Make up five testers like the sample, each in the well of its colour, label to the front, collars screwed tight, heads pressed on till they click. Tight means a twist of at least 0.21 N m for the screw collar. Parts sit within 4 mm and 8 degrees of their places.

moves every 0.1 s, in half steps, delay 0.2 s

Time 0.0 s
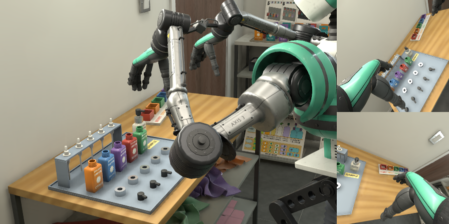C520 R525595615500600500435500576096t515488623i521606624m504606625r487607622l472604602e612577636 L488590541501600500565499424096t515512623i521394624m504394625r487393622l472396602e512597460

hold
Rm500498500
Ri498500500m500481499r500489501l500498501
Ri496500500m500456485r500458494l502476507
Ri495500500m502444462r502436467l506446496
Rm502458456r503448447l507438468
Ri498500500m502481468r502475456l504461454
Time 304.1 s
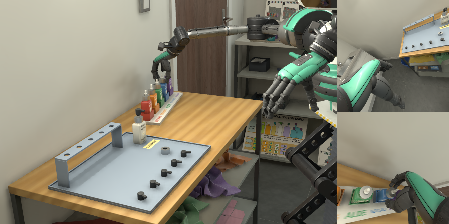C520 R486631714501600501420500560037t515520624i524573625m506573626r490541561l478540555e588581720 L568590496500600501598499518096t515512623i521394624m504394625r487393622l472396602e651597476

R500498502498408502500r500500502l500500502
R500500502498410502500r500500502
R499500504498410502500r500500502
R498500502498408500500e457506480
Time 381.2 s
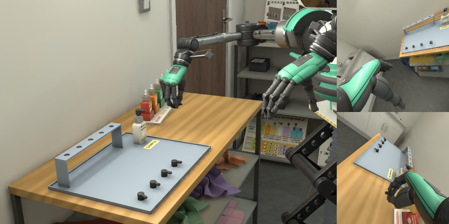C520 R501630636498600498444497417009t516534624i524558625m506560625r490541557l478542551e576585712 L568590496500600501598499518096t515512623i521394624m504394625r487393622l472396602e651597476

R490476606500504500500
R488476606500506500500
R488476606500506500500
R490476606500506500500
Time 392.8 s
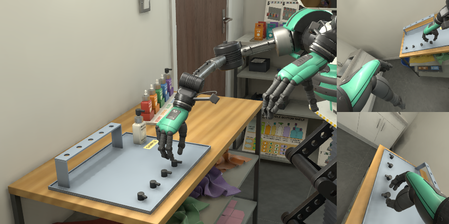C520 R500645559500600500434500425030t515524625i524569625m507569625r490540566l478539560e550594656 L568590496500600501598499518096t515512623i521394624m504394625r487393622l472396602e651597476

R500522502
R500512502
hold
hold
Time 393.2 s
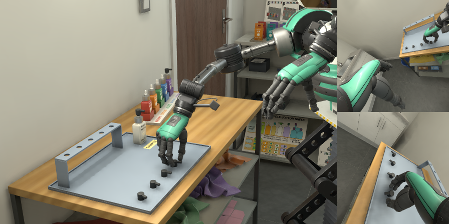C520 R500651560500600500434500425030t515524625i524569625m507569625r490540566l478539560e551596655 L568590496500600501598499518096t515512623i521394624m504394625r487393622l472396602e651597476

Rt500502500i500498500m500499500
R498500500t500505500i500495500m500496500
Rt500505500
Rt500505500i500495500m500496500
R502498500t500505500i500495500m500496500
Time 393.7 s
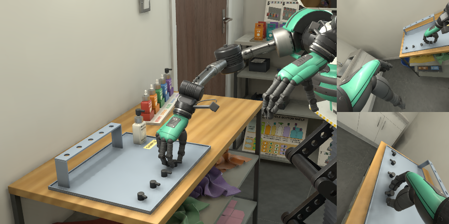C520 R499651560500600500434500425025t515527625i524566625m507567625r490540566l478539560e551597655 L568590496500600501598499518096t515512623i521394624m504394625r487393622l472396602e651597476

Rt500504500i500495500m500496500
Rt500505500i500495500m500496500
Rt500505500i500495500m500496500
Rt499500500i500495500m500501500
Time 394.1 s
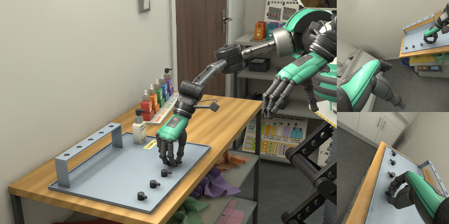C520 R500651560500600500434500425015t515532625i524561625m507563625r490540566l478539560e551597655 L568590496500600501598499518096t515512623i521394624m504394625r487393622l472396602e651597476

Rt500506498i499497499m500498499r500500499l501500499
Rt501513495i499495497m499495497r500500497l501500497
R500498500t502517494m499493497
R499482504t502512496i499495498m499495498r500500497
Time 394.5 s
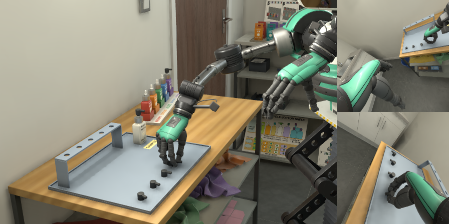C520 R500651560500600500434500425012t515533625i524558626m507562625r490540566l479539559e551597655 L568590496500600501598499518096t515512623i521394624m504394625r487393622l472396602e651597476

R499462514m500494498r500500497l500500498
R496452542t501511497i498494498l501500498
R495450570i498493498r500500497l501501498e500474567
R493458594t500513496m500493498r500500497l500501498e508476587
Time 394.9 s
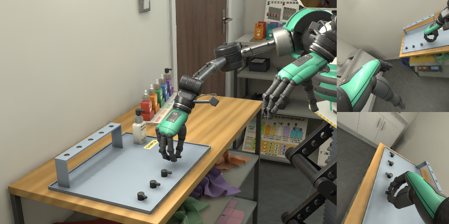C520 R500646562500600500434500425010t516535624i524559625m506562625r490540562l479539556e551595657 L568590496500600501598499518096t515512623i521394624m504394625r487393622l472396602e651597476

R492468608500500500500t501515495i499492497m500493497l500500498e517484595
R491474614t501517494m500492497r500501497l500500498e525488594
R491474614500500500500i499492497l500501498e530488589
R491472612e535486584
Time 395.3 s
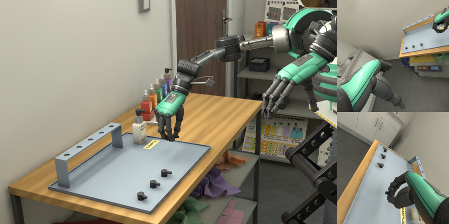C520 R498638582499600499434499425010t515534624i524558625m506561625r490540559l479540553e552591674 L568590496500600501598499518096t515512623i521394624m504394625r487393622l472396602e651597476

R491474612e538486578
R491474612500500500500r499501499l500501499e541482573
R491476614
R491474614498500500500
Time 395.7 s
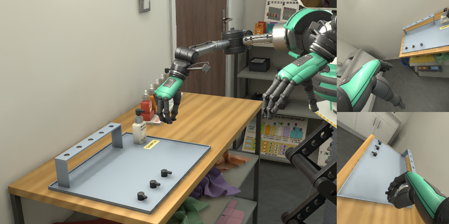C520 R496633606499600499434498425010t515534624i524558625m507561625r490541557l478541552e559588692 L568590496500600501598499518096t515512623i521394624m504394625r487393622l472396602e651597476

R491474614r500501499
R491474612
R489474612500500500500
R489474612
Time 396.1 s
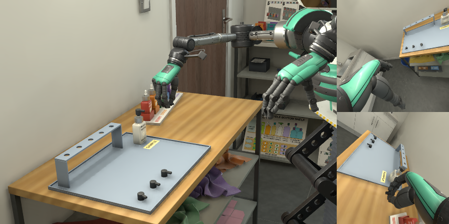C520 R494627630498600498434497425010t515534624i524558625m507561625r490542556l478542551e570585706 L568590496500600501598499518096t515512623i521394624m504394625r487393622l472396602e651597476

R491474612
R492476610500502500500
R492476610
R491474612500500500500e529480520
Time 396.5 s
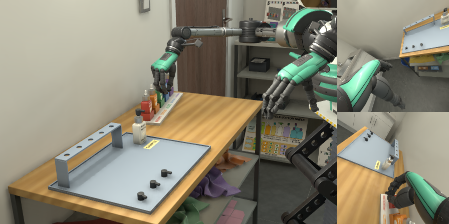C520 R492622654497600498434496425010t515534624i524558625m507561625r490543556l478542551e579583714 L568590496500600501598499518096t515512623i521394624m504394625r487393622l472396602e651597476

R491474612e524482515
R491472612
R492474610500500500500
R492474610
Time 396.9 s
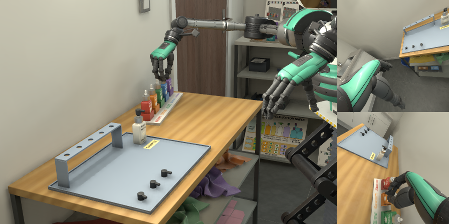C520 R490616677497600497434496425010t515534624i524558625m507561625r490543556l478542551e585580719 L568590496500600501598499518096t515512623i521394624m504394625r487393622l472396602e651597476

R492478610500502500500
R491492604
R493512594500500500500
R494526566
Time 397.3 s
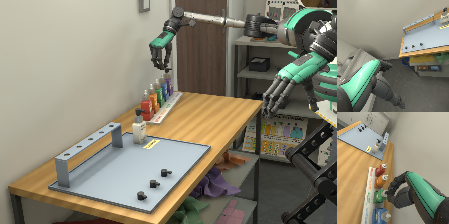C520 R488611701497600496433495426010t515534624i524558625m507561625r490543556l478542551e585579719 L568590496500600501598500518096t515512623i521394624m504394625r487393622l472396602e651597476

R497530540
R499520518
hold
R500500500
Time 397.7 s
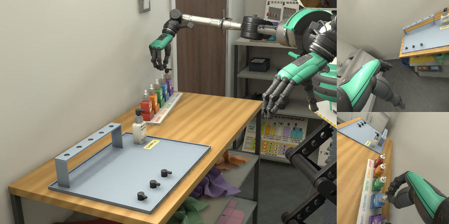C520 R487616714497600495433494426010t515534624i524558625m507561625r490543556l478542551e582580717 L568590496500600501598499518096t515512623i521394624m504394625r487393622l472396602e651597476

hold
R500500500502500500500
R500508498506500501500
R502514498510500502500
R502516498
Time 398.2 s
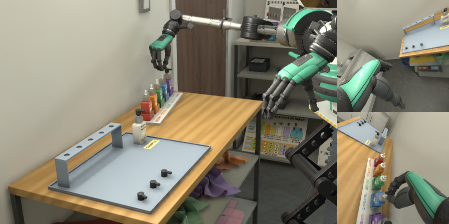C520 R486617714496600496433495426010t515534624i524558625m507561625r490543556l478542551e582580716 L568590496500600501598499518096t515512623i521394624m504394625r487393622l472396602e651597476

R500514498
R500510500
R500508500
R500506500
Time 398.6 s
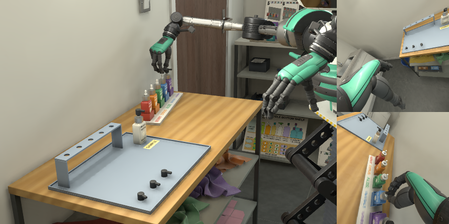C520 R487620714496600501433498425010t515534624i524558625m507561625r490543556l478542551e583580717 L568590496500600501598499518096t515512623i521394624m504394625r487393622l472396602e651597476

R500504500t502516495m499491496r500501500
R500504500
R500504500
hold
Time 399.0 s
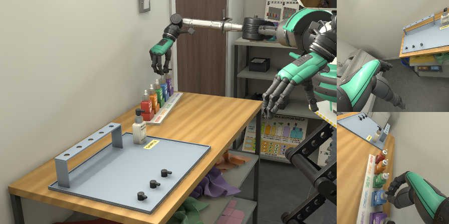C520 R487621714496600501433498425010t515534624i524558625m506561625r490543556l478542551e583581717 L568590496500600501598499518096t515512623i521394624m504394625r487393622l472396602e651597476

R500502500
hold
hold
R500506500502498500500
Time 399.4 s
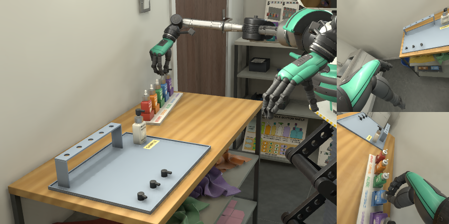C520 R487622714496600501433498425010t516534624i524558625m506561625r490543556l478542551e583581717 L568590496500600501598500518096t515512623i521394624m504394625r487393622l472396602e651597476

R498510498502496500500
R498512498500496500500
R498514500498496500500
R500516502500496500500t500516494m500493497
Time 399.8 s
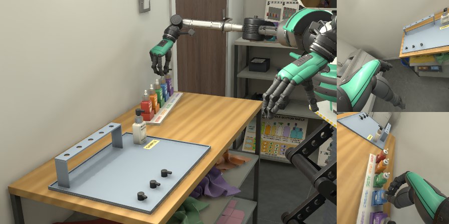C520 R487623714495600501434498425010t516534624i524558625m506560624r490543556l478542551e583581717 L568590496500600501598500518096t515512623i521394624m504394625r487393622l472396602e651597476

R500518502500496500500
hold
hold
hold
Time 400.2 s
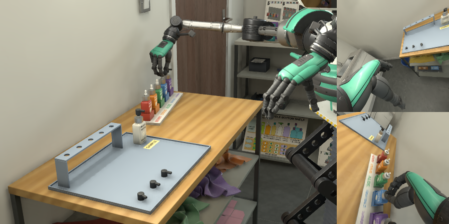C520 R487624714494600501436497423009t516534624i524557625m506560624r490543556l478542551e583582717 L568590496500600501598500518096t515512623i521394624m504394625r487393622l472396602e651597476

hold
R498502502497500495500
R498498502492500490500
R498498502
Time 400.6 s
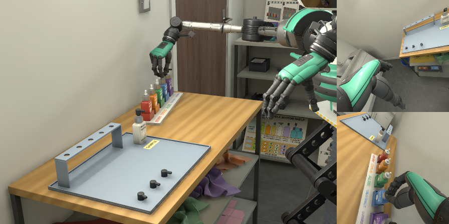C520 R487625714495600500437497423009t516534624i524557625m506560624r490543556l478542551e583582717 L568590496500600501598500518096t515512623i521394624m504394625r487393622l472396602e651597476

R498498500
hold
hold
R500500500t500512496i499495498m500494498
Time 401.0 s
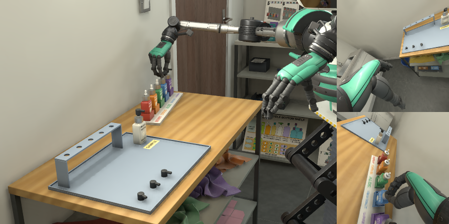C520 R486624714499600497437497423010t516534624i524557625m506560624r490543556l478542551e579582715 L568590496500600501598499518096t515512623i521394624m504394625r487393622l472396602e651597476

R500502500t500504499i500498499m500498499
Rt500499500i500501500m500501500
R500500500t500499500i500501500
R500490500t500499500i500502500m500502500
R500476500t500498500i500502500m500503500
